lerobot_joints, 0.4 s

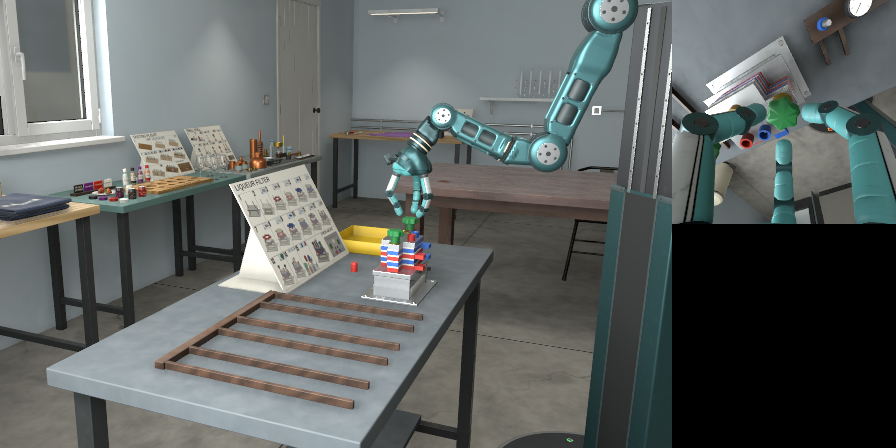R joints 26 13 101 12 -77 162, 478 -166 996, -1 0 -100, -99 12 1, 41, tips 0 -29 152, 25 15 153, -25 14 153. Torso joints 840. Base. Camera 1077 1317 1316, -25 -94 -22, -97 26 1
{"j1.pos": 25.6, "j2.pos": 13.2, "j3.pos": 101.3, "j4.pos": 12.1, "j5.pos": -76.6, "j6.pos": 162.4, "grip.pos": 28, "thumb_x.pos": 0.0, "thumb_y.pos": -28.8, "thumb_z.pos": 152.3, "index_x.pos": 25.3, "index_y.pos": 14.6, "index_z.pos": 152.6, "middle_x.pos": -24.7, "middle_y.pos": 14.3, "middle_z.pos": 152.5, "t1.pos": 840.1, "forward.pos": 0.0, "left.pos": 0.0, "turn_left.pos": 0.0}

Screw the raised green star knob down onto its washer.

{"j1.pos": 30.0, "j2.pos": 12.7, "j3.pos": 101.9, "j4.pos": 14.9, "j5.pos": -77.6, "j6.pos": 158.4, "grip.pos": 17, "thumb_x.pos": 0.0, "thumb_y.pos": -20.2, "thumb_z.pos": 152.3, "index_x.pos": 17.1, "index_y.pos": 9.8, "index_z.pos": 152.6, "middle_x.pos": -17.7, "middle_y.pos": 9.8, "middle_z.pos": 152.6, "t1.pos": 840.1, "forward.pos": 0.0, "left.pos": 0.0, "turn_left.pos": 0.0}
